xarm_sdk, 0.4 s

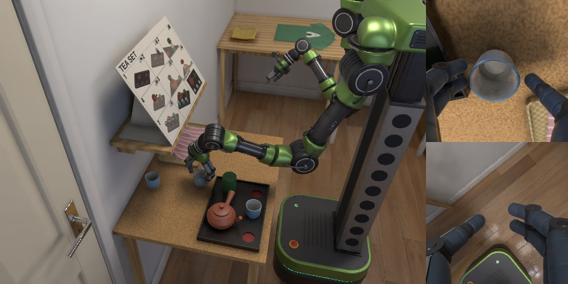R 383 -359 151, 41 -29 -87, -57 -82 0, 28, tips 0 -23 146, 12 22 146, -12 22 147. L 598 301 55, 0 0 -100, 94 -35 0, 69, tips 0 43 146, 12 -43 147, -12 -43 147. Base. Camera 314 1288 1070, 17 -75 -64, -98 -22 0
right.set_servo_cartesian([383.1, -359.1, 150.6, 179.9, -30.0, -35.0])
right.set_gripper_position(190)
right.move_thumb(0.0, -23.3, 145.7)
right.move_index(11.5, 21.6, 146.5)
right.move_middle(-11.5, 22.5, 146.9)
left.set_servo_cartesian([597.9, 300.6, 55.1, -179.8, 0.1, 69.6])
left.set_gripper_position(465)
left.move_thumb(0.0, 42.9, 145.5)
left.move_index(11.5, -43.0, 146.6)
left.move_middle(-11.5, -43.4, 146.8)
base.move(0.0, 0.0, 0.0)

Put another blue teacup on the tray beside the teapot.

right.set_servo_cartesian([383.2, -358.9, 150.6, 179.9, -30.0, -35.0])
right.set_gripper_position(189)
right.move_thumb(0.0, -23.7, 145.9)
right.move_index(11.5, 21.5, 146.5)
right.move_middle(-11.5, 22.6, 146.9)
left.set_servo_cartesian([597.4, 301.3, 45.6, -179.9, 0.1, 69.6])
left.set_gripper_position(447)
left.move_thumb(0.0, 40.9, 145.5)
left.move_index(11.5, -39.9, 146.6)
left.move_middle(-11.5, -39.6, 146.8)
base.move(0.0, -0.1, 0.0)
